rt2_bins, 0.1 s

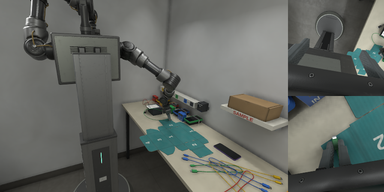R 47 -664 17, -10 -30 -95, -94 33 0, 11. L 260 -58 639, 0 0 -100, 0 -100 0, 110. Base. Camera -950 96 653, 85 -42 -32, -43 -90 3

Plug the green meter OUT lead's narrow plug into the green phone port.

0 126 128 135 128 128 130 255 128 128 128 128 128 128 0 128 128 128
